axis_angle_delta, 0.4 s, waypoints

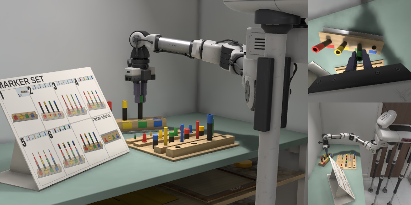R 858 -59 118, -1 1 -100, -1 -100 -1, 17. Base. Camera -597 1136 429, 74 -65 -17, -66 -76 1

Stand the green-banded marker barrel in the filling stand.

position: 0.0 0.0 -1.9; gripper: 3.4
base: 0.0 0.0 0.0
